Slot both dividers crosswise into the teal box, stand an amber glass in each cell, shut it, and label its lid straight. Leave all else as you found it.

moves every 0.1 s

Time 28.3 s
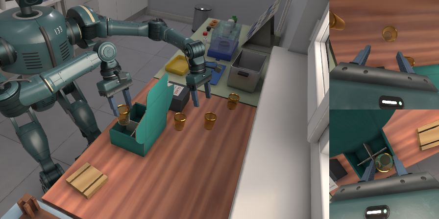C540 R472647426526594477433500426049e399613395 L548661458524594476432499427074e498617539

R502501508e505500504 L520503474501502499500
Re503500502 L513502483
R500500501 L507501489
L503501495
L501500498
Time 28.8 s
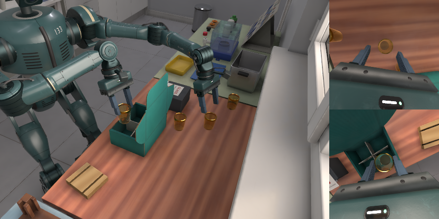C540 R473647427526594477433500426049e400613396 L554661451525594476431500428074e498617527

L500500499
hold
hold
hold
R503512499500499500500 L501506497
R506524498 L502512495
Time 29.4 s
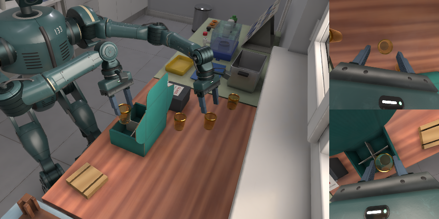C540 R473649427526594477434500425049e400614396 L554662451525594476431500428074e498617526

R505533499501499501500 L502515494
R502535501 L502513495
R501532501 L502512496
R500528500 L503512497
R500520500 L503511497
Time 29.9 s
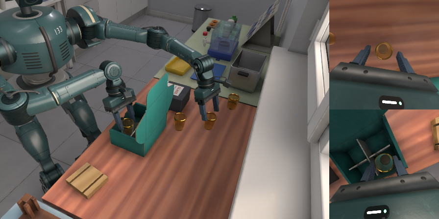C540 R475665427525594478434500425049e399623397 L555669448525594477431500428074e498620522

R499513500 L502509497
R500506500 L501505498
hold
hold
R499500500500500500510 L500500501500500500471
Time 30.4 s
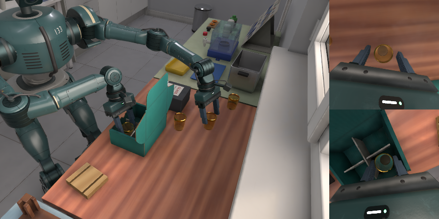C540 R475670427525594478434500425049e399625397 L556672447525594476431500428074e498621521

R500500500500500500505
L500500500
hold
hold
L500500500
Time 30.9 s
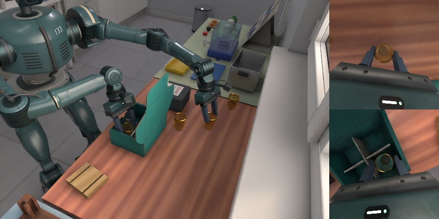C540 R475670427525594478434500425054e399625397 L556672448525594476431500428048e498621521

R500497500 L500498500
R500486500 L499487501500500500495
R499474499 L497474503
R496467495500497499500 L489466510
R491467489500493499500 L479466518
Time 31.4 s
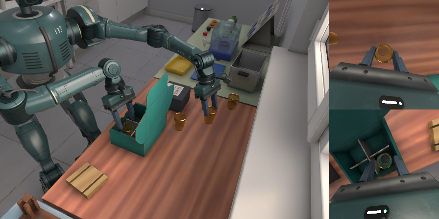C540 R474660426526594478436500424054e399620395 L554663449525594476431500428048e498617525

R486472482500490499500 L472468525
R481478476500487499500 L469472528499499501500
R479483473500485498500 L467474530
R478486472500483498474 L466475530
R477487471500483499500 L463476527500500501500
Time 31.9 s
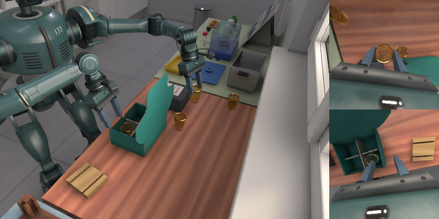C540 R464648413534593486457502410054e384616382 L537647464525594476432499427048e497613546

R476487471500483499500 L460477523
R477487472500483498500 L456482514500499501500
R477487471500483498500 L452487504e497494509
R477487471500484499500 L452496491e501495496
R477487472500484499500 L454503481500499500500e504496484
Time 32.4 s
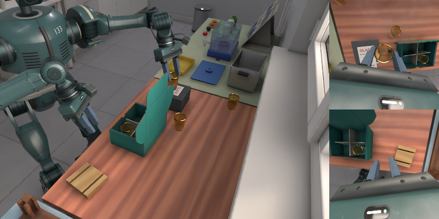C540 R452641397539592497488503401028e364616373 L513639469525594476433499426048e495610554

R477487472500483498500 L456509473501499500500
R476487471500483498500 L459511469
R476487471500483499500 L462512467
R476487472500483499500 L464512469500499500500
R476487472500483498500 L469511473
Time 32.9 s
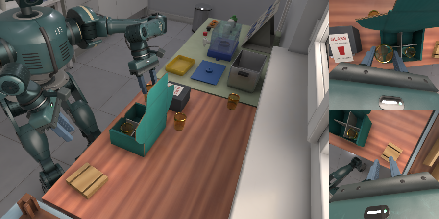C540 R439634381541591511520503402028e348616370 L491645453526594477434500425048e498611536

R478488474500485498500 L476508479
R487493484500491499500 L485505487500500500500
R496497495 L491503493
R500500500500499501500 L496501497
hold
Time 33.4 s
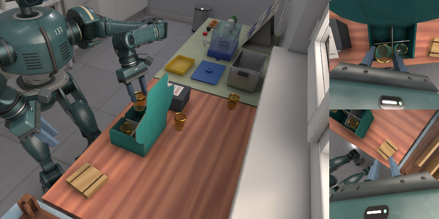C540 R433630374540590517534503406028e344616370 L483648446526594477434500425048e498611526

L500500499
hold
L500500500
hold
L500501500
L498509500
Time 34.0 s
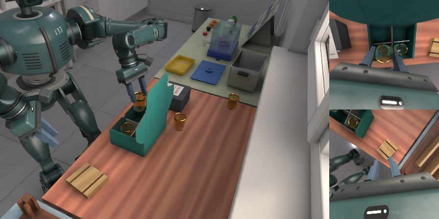C540 R433630374540590517534503406028e344616370 L483648446526594477434500425048e498611526

L496519499
L496526499e500508501
L497528499
L499530500
L500530500
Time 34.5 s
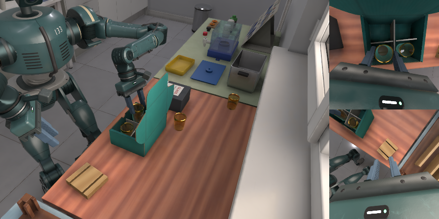C540 R433630374540590517534503406028e344615370 L482663445525594478434500425048e498617526

L501524500
L500517500
L500512500
L500510500500500499510
L500505500500500499506
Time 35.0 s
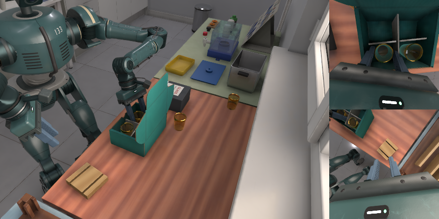C540 R433630374540590517534503406028e344615370 L482671445526594477434500425056e498621527

hold
L500500500
L500498500
L500485500
L501471501
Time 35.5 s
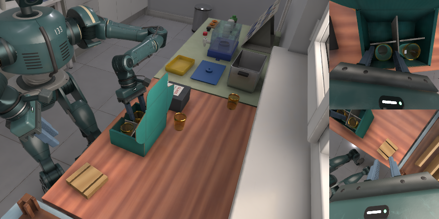C540 R433630374540590517534503406028e344615370 L482667445526594477434500425054e498620527

L508466508
L518469516
L530480525500499499500
L539493532500499498500
L542499535500499498500
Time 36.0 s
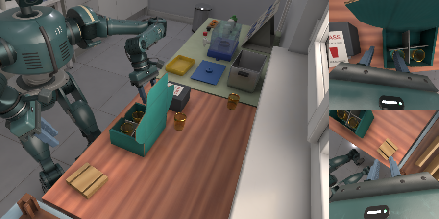C540 R433630374540590517534503406028e344615370 L496656458528593477435501424054e498615540

L542500534500498498500e493496544
L544500532499498498500
L547501530499497498500
L550502527499496497500
L551502523498496496500
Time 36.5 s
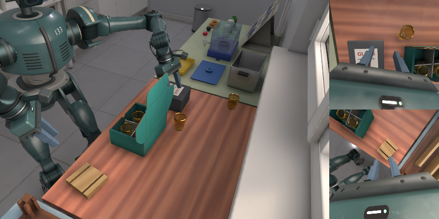C540 R433630374540590517534503406028e344616370 L521657474534591477439503421054e493615560

L552503518498495496500
L552504514498495496520
L553505511497494496500
L554505510496494496500
L554505508496494496500e504499491
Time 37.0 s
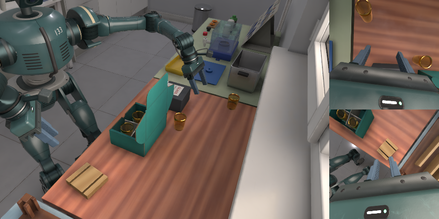C540 R433630374540590517534503406028e344616370 L551659482542588476448502415074e492616561

L554505507497494496500
L554504507497493495500
L553506508497493496500
L546505506497495496500
L537503504497496497500
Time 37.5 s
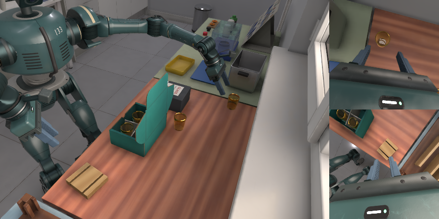C540 R433630374540590517534503406028e344615370 L578662486550583477457501410074e495617552

L524501502498497498500
L514501501499498498500
L506501499
L502500499
hold
hold
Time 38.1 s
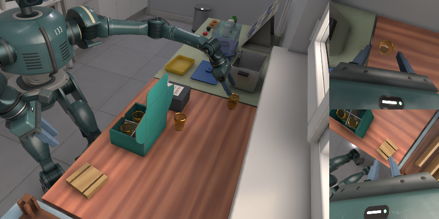C540 R433630374540590517534503406028e344615370 L584662487553582477460500409074e496618547

hold
L500500500
L501501499
L503507496
L505513492
L507515491
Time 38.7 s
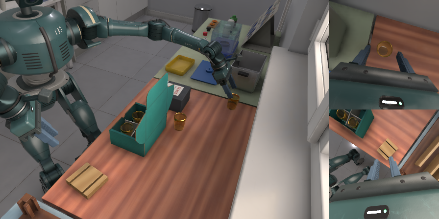C540 R433630374540590517534503406028e344615370 L586666484553582477460500409074e497619544

L507514493
L507513495
L507511497
L505506498
L501502500
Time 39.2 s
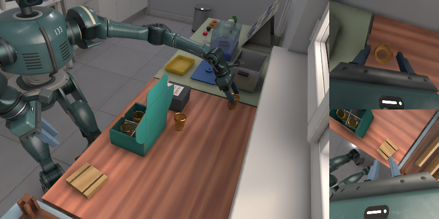C540 R433630374540590517534503406028e344615370 L589671482553582477460500409074e498622537

hold
L500500500500500500470
hold
L500500500
hold
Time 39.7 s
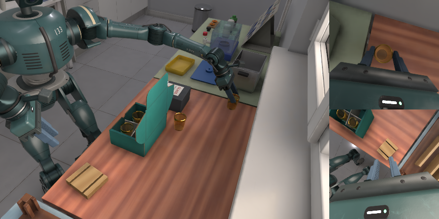C540 R433630374540590517534503406028e344615370 L589671482553582477460500409049e498622538

hold
hold
L500498500
L498486500500500500495
L493472499
L479468498
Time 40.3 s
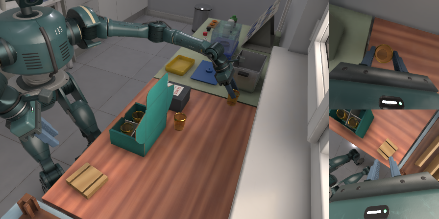C540 R433630374540590517534503406028e344615370 L586664482553582477460500409048e498620540

L464472496
L454477495
L448481494
L447483494
L448483494
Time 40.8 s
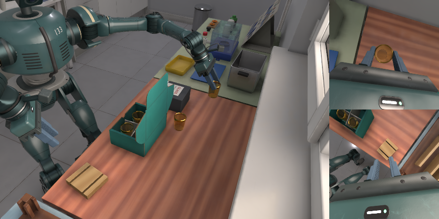C540 R433630374540590517534503406028e344615370 L560652479553582477460500409048e494615556

L447484494
L447484494
L447484493
L446486491500501501500e498494503
L446488490e500493497
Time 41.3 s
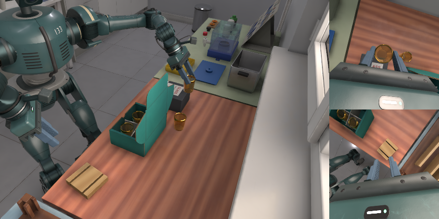C540 R433630374540590517534503406028e344615370 L531644475553582476459500409048e492613562

L446489488501501500500e503493493
L447493484501502500500
L449495478
L455500469500501501500
L462505460
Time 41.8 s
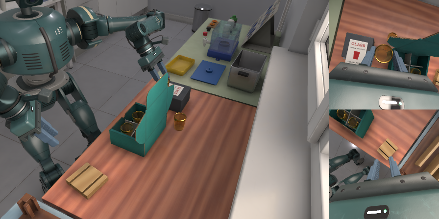C540 R433630374540590517534503406028e344616370 L505641463552582476457501410048e496611550

L471510455500501500500
L477512453500502500500
L483512459
L488509468
L493505480499500500500
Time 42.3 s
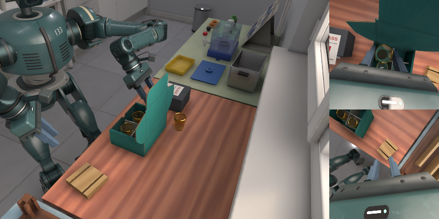C540 R433630374540590517534503406028e344616370 L495647442551582475456501410048e498612524

L495503489
L498501495
hold
L500500500
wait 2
L504509498
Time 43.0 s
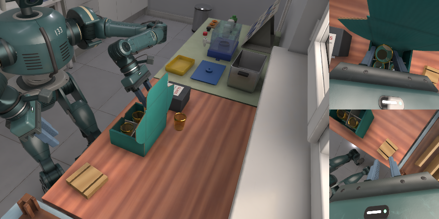C540 R433630374540590517534503406028e344616370 L494647440551582475456500410048e498613521

L508518497
L508525497
L505528498e500508502
L502530499500501499500e500511503
L500530499e500513503
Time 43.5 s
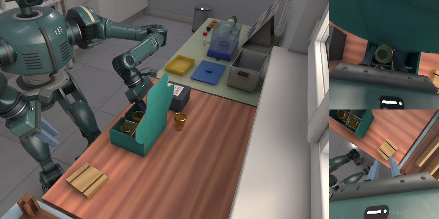C540 R433630374540590517534503406028e344615370 L497661438552582475455500411048e498618522

L499525500
L500518500
L500513500
L500510500500500500510
L500505500500500500506
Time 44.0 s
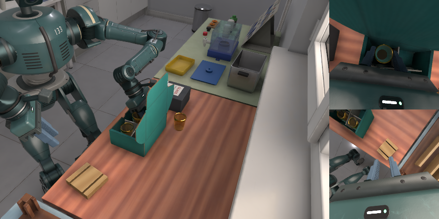C540 R433630374540590517534503406028e344615370 L497670438552582474455500411048e498622522

hold
hold
L500498500
L500485500
L500472501
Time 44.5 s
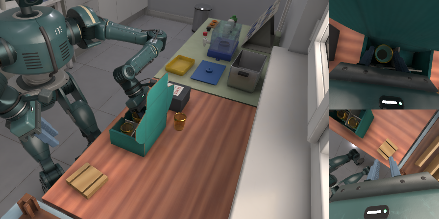C540 R433630374540590517534503406028e344615370 L497668438551582474455500411054e498622522

L501465506502504501500
L503464513503508502500
L505471520505512502500
L506481524507516502500
L507486526507517503500
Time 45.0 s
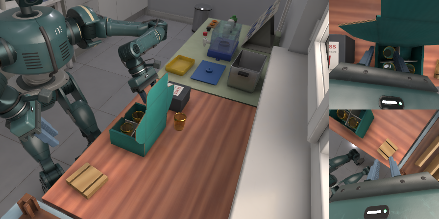C540 R433630374540590517534503406028e344615370 L499653446545585472440505420054e498614533

L507488527507517503500
L507488527507517502500
L507488526507517502500
L507489527507517503500
L508488527507517503500
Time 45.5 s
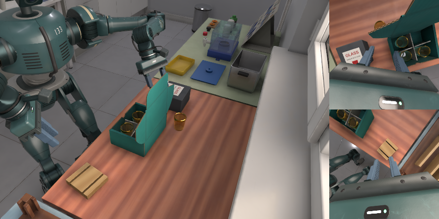C540 R433630374540590517534503406028e344615370 L503646461531591471417510445054e496611550

L509488527507517502500
L510490526507517502500
L512491526507517502500
L516491525506517502500
L521493523505518503500
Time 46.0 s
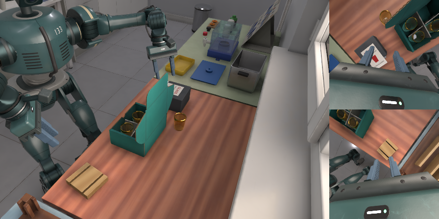C540 R433630374540590517534503406028e344615370 L509640475518595474404512475054e492610561

L525495522504518503500
L531498519503518503500e497499506
L536500516501519502500e499499502
L539504511500519503500e503499493
L539507505498518503500
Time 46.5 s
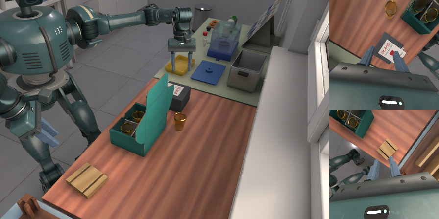C540 R433630374540590517534503406028e344615370 L526639485504596474401506510054e491610563

L532511496497518503500
L523514487496517504520
L512517477494517505500
L502519470493516505500
L494521463492516505500
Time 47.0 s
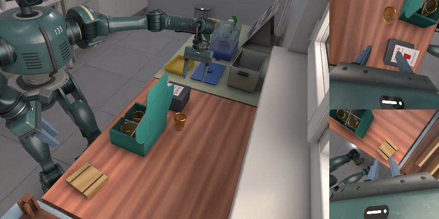C540 R433630374540590517534503406028e344615370 L537647477485593466409500540074e496612550

L489522458492515505500
L486523456492515505500
L485522457492515506500
L487519463492513505500
L490515472494509504500
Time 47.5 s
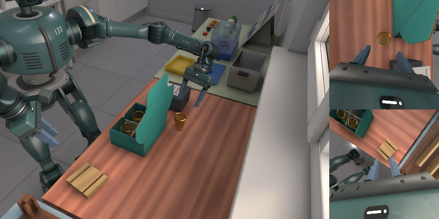C540 R433631374540590517534503406028e344615370 L530659454465585460423499564074e498619532

L493510482496506503500
L496505489498504502500
L499502495
L500501498
hold
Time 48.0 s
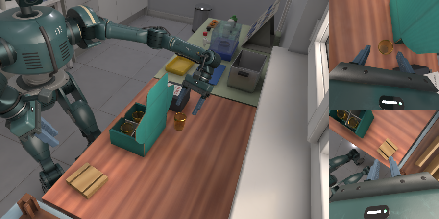C540 R433630374540590517534503406028e344615370 L528662448460582459428500569074e498621525

hold
L495507498
L490515495
L489517494
L491515494
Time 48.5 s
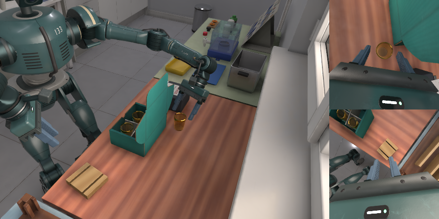C540 R433630374540590517534503406028e344615370 L524668446460582459428499569074e498624526

L493514494
L494513495
L497507497
hold
hold
L500500500500500500470
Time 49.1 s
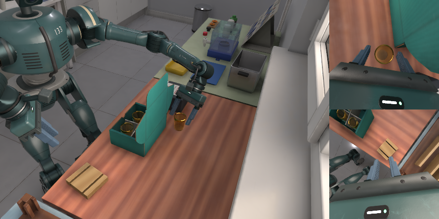C540 R433630374540590517534503406028e344615370 L522672444460582459428500569074e497626526

hold
hold
hold
hold
hold
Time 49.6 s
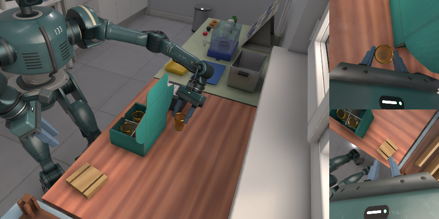C540 R433630374540590517534503406028e344615370 L522672444460582459428499569048e497626526

L500493500
L501480501500500499495
L505468508501497499500
L512464518502493499500
L518465527503489498500
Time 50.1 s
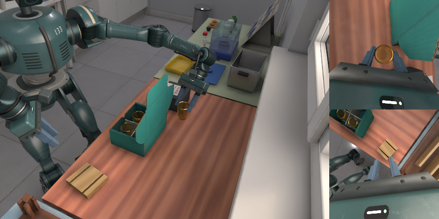C540 R433630374540590517534503406028e344615370 L526659450465584458423499564048e498621530

L522469534505487497500
L522471537506485496500e499482529
L518472536505484496500e499484529
L509474532505484497500e495487530
L498477526505484497500
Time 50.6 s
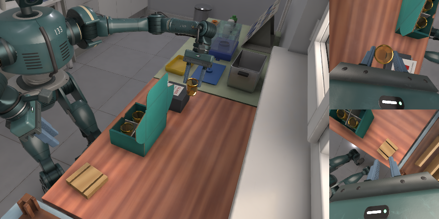C540 R433630374540590517534503406028e344615370 L534643468483590459408500538048e497612545

L485481520504483497500
L471485513503483497500
L461489505502483497500
L454492498501483497500
L453496492500483498500
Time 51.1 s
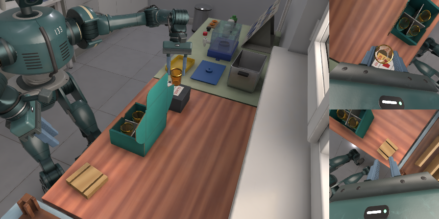C540 R433630374540590517534503406028e344615370 L515637472502592460400505507048e492610561

L454498486499483498500
L460501478498483499500
L466504471497482499500
L471507465496482500500
L477508460495483500500e510494462
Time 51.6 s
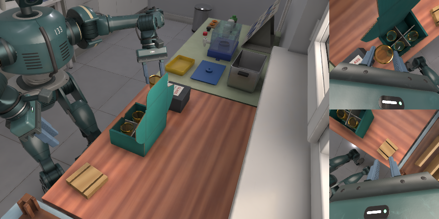C540 R433630374540590517534503406028e344615370 L496639457518589459404507474048e495609554

L481510455494483500500
L484510452493482499500
L486511452493482500500
L486511452493483500500
L487510457494485500500
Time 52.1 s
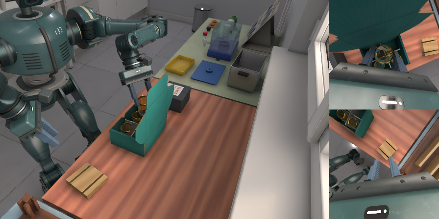C540 R433630374540590517534503406028e344616370 L488645431532584456417503445048e498609527

L489509464495487499500
L493506475496490500500
L496504485497494500500
L498502492499497500500
hold
